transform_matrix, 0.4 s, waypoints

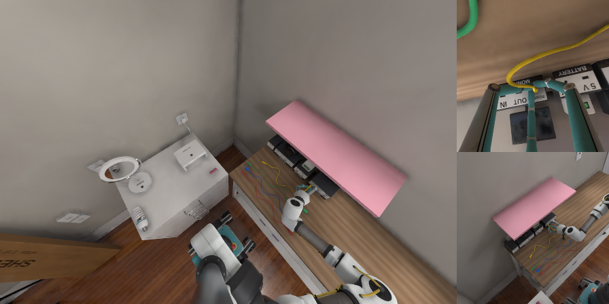R 683 -102 794, 84 -5 -54, 42 70 58, 2, tips 0 -3 195, 8 1 196, -11 2 197. Base. Camera 129 40 1759, 30 36 -88, 76 -65 -1
matrix: -0.350 0.419 0.838 0.683 0.710 0.702 -0.054 -0.102 -0.611 0.576 -0.543 0.794; gripper: 0.002; thumb: 0.000 -0.003 0.195; index: 0.008 0.001 0.196; middle: -0.011 0.002 0.197
base: 0.000 0.000 0.000

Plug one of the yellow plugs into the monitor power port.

matrix: -0.349 0.414 0.841 0.684 0.710 0.702 -0.051 -0.100 -0.612 0.579 -0.539 0.797; gripper: 0.028; thumb: 0.000 -0.021 0.200; index: 0.018 0.012 0.199; middle: -0.012 0.016 0.201
